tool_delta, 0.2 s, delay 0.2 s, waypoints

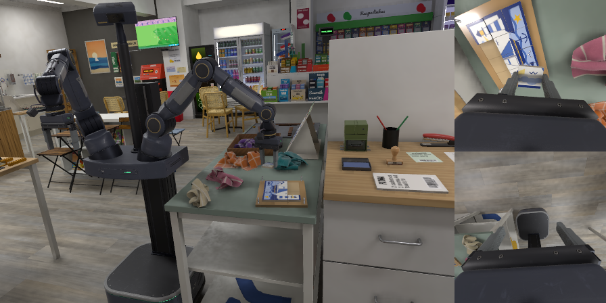R -635 270 1135, 0 100 0, -95 0 30, 110. L 148 454 1298, 0 100 0, -84 -1 55, 49. Base. Camera 576, -2 28 96, 100 8 0

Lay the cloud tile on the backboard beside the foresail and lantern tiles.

R500500500 L506436530501500578494 B501500500
